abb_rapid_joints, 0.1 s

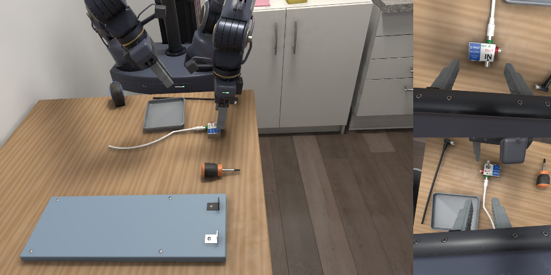R joints -41 49 -16 63 21 74 92, 488 133 174, -13 42 -90, 93 38 4, 30. L joints 16 27 11 95 -18 57 -76, 481 262 58, 3 -17 -98, -98 -18 0, 74. Torso joints 398. Camera 1201 401 582, -75 -19 -63, -17 98 -9
T_ROB_R: MoveAbsJ [-41.1,49.0,-15.8,63.2,20.7,73.8,92.1], vmax, fine, tool0;
T_ROB_R: g_MoveTo 30.4;
T_ROB_L: MoveAbsJ [16.0,27.0,11.5,95.3,-18.1,56.7,-75.8], vmax, fine, tool0;
T_ROB_L: g_MoveTo 74.0;
Set_torso [397.9];

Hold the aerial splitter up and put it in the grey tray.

T_ROB_R: MoveAbsJ [-41.2,48.9,-15.8,63.2,20.7,73.9,92.1], vmax, fine, tool0;
T_ROB_L: MoveAbsJ [16.0,26.9,11.5,95.3,-18.1,56.8,-75.9], vmax, fine, tool0;
